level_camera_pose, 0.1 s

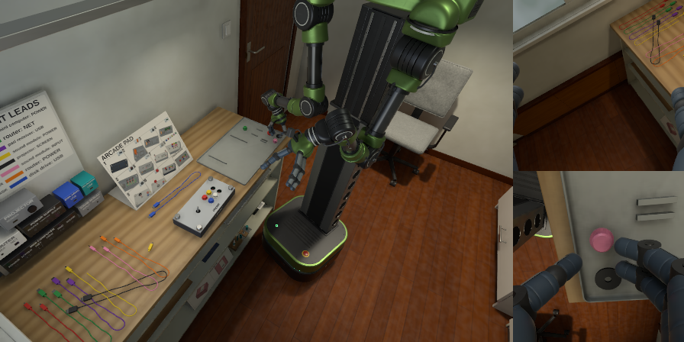R 194 1116 1393, 0 100 0, -87 1 50, 28, tips 0 -23 146, 12 22 146, -12 22 147. L 109 662 632, -61 53 -59, -49 34 81, 126, tips 0 75 145, 12 -75 147, -12 -74 146. Base. Camera 1184, 5 72 70, 100 -7 0
R549779598500600500413501550028t500500500i500500500m500500500 L527665408439553441451534581126t500500500i500500500m500500500 B500500500

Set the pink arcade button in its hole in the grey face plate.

R548782598500600500413501550028 L527665408439552441451534581126t500499500
